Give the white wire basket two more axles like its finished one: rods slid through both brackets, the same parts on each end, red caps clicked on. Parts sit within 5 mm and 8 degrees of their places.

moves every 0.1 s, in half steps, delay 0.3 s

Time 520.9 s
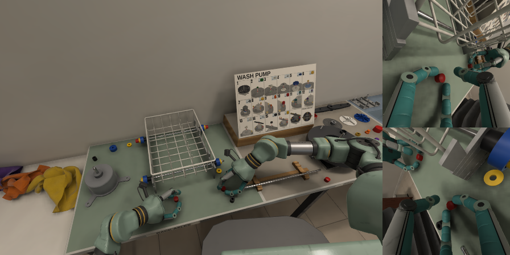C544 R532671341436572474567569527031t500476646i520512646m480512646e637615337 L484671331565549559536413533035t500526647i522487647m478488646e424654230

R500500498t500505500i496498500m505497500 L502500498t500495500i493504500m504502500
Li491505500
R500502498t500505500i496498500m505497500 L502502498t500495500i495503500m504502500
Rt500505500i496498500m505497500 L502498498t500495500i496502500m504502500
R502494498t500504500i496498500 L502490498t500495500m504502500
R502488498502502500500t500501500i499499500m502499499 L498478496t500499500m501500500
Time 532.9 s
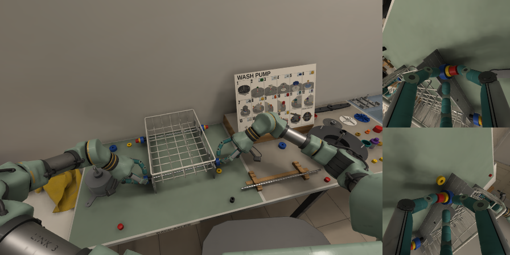C544 R534660371431570483432429483031t500471647i518510646m481511646e628629336 L450661348548587514417550477034t500533648i518489646m482490646e408574281

R529480509500500500500t500503499i497498499m503498499 L480466504497498506500t500497499i497502499m502502499
R513468515500500496500t500498502i506503503m494503503 L497448526495498514500i497502499m503502499
R495458526503500490500m494504503 L511432547492496521500t500503502i504498503m496497503e537438556
R472442535504500484500 L522414566491498527500t500503503i507496504m493496504
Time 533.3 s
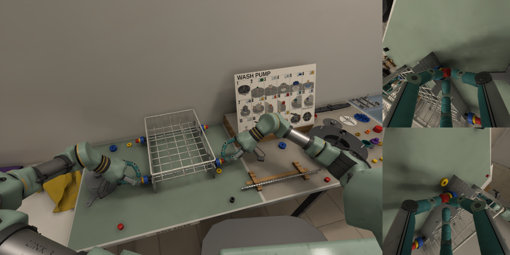C544 R538661371429568481434426483016t500481645i513507644m487507644e632630334 L444662347552585514418553478017t500520645i513492644m488493644e406577276

R453428544506500480500 L522404579491500531500i507496503m493496503
R439412550506502477500 L522404585490502535500
R432404554507502473500 L524410587490504535500
R435404552507502473500 L533420592490504539500
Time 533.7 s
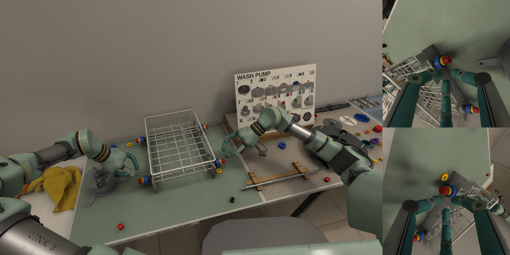C544 R540657374431570482433428482023t500480646i517510646m483509646e630624337 L443655351545588512415547475017t500520645i513493645m487493645e410569282

R439412546507500475500 L543428597490504541500e621448615
R450428539506500480500 L547440591492504539500e612474608
R459442532506500484500 L546454583492504535500e597498596
R466464523505500488500 L540472564495502530500e567522577
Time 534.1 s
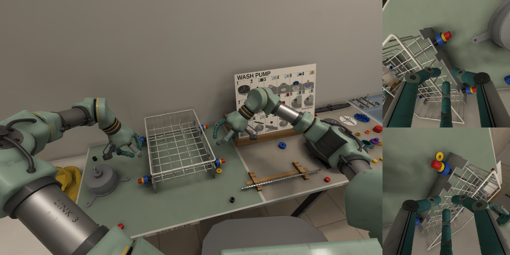C544 R529643384441579484423439481025t500479647i518510647m482510646e615608345 L446639366526596506407527474026t500521647i518489647m482490647e424555297

R469482513505500490500 L529490549496500524500e542540562
R472504503 L519510528e516548544
R476518496 L511524515499500508500e503546530
R484518494 L506524505e500532518
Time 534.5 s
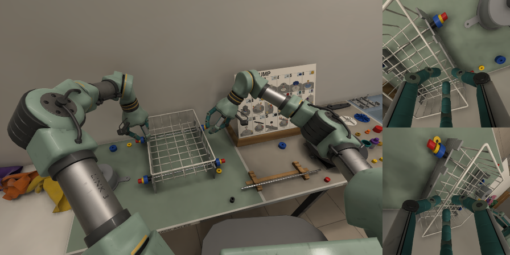C544 R522633390449585486417448479025t500479647i518510647m482510646e600595347 L452632380507600501403507475026t500521647i518489647m482490647e440552311

hold
hold
R502500496
hold
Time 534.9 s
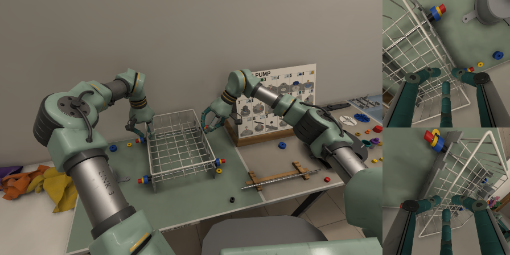C544 R518635391452587487416450478026t500479647i518510647m482510646e595595347 L454634384500600500403500475026t500521647i518489647m482490647e441557316

hold
hold
hold
R503498494
L502496496
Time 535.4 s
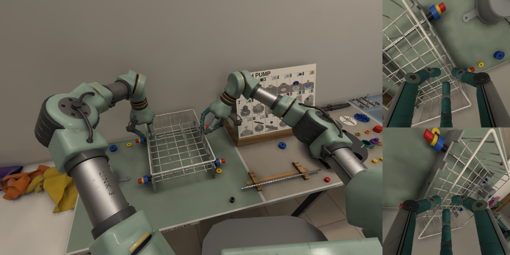C544 R517636391452587488416450478025t500479647i518510647m482510646e594595347 L454635384500600500403500476026t500521647i518489647m482490647e441558316

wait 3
R497508494 L502510496
R493520493500502502500 L502524496
R487528491 L502532496
R487526493 L502532498
